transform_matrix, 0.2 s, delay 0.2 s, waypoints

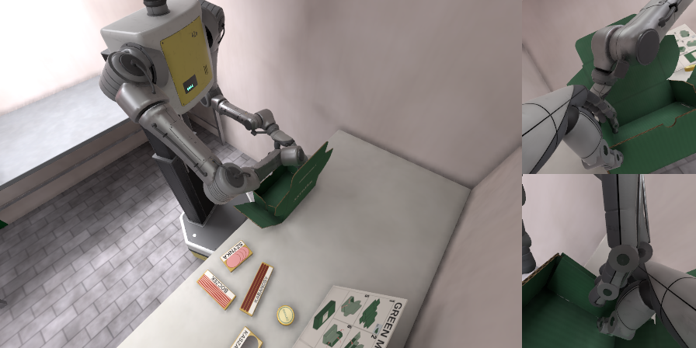R 553 86 839, 10 -4 -99, 42 91 0, 36, tips 14 24 134, 24 76 135, 6 76 135, -12 77 131. L 454 85 899, 35 -36 -86, -86 25 -45, 59, tips 12 -13 134, 25 -88 136, 7 -89 135, -12 -88 131. Base. Camera 655 -650 1723, -27 58 -77, 93 37 -5
right matrix: -0.904 0.417 0.096 0.553 0.415 0.909 -0.044 0.086 -0.106 0.001 -0.994 0.839; gripper: 0.036; thumb: 0.014 0.024 0.134; index: 0.024 0.076 0.135; middle: 0.006 0.076 0.135; ring: -0.012 0.077 0.131
left matrix: -0.380 -0.856 0.351 0.454 -0.898 0.250 -0.361 0.085 0.221 -0.453 -0.864 0.899; gripper: 0.059; thumb: 0.012 -0.013 0.134; index: 0.025 -0.088 0.136; middle: 0.007 -0.089 0.135; ring: -0.012 -0.088 0.131
base: 0.000 0.000 0.000

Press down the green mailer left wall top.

right matrix: -0.904 0.416 0.094 0.553 0.413 0.909 -0.050 0.085 -0.106 -0.007 -0.994 0.839; ring: -0.012 0.076 0.131
left matrix: -0.366 -0.860 0.356 0.453 -0.904 0.238 -0.355 0.082 0.221 -0.452 -0.864 0.898; middle: 0.007 -0.088 0.136; ring: -0.012 -0.089 0.131
